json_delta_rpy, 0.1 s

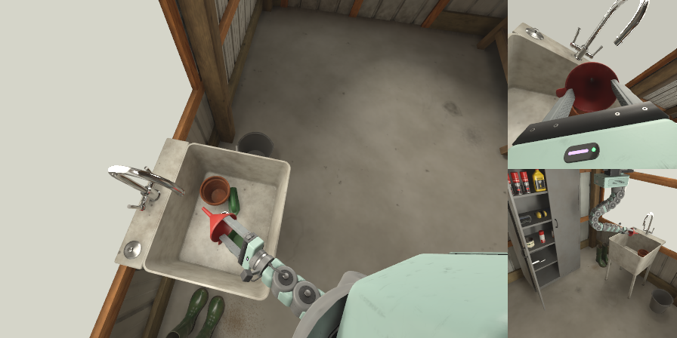R 362 -72 987, 92 -25 -30, 8 -63 77, 83. Base. Camera 244 -51 1734, 16 -33 -93, -90 -43 0

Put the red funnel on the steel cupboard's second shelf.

{"arm": {"grip": 1.00}, "base": {"forward": -10.1, "left": 5.8, "turn_left": 1.9}}
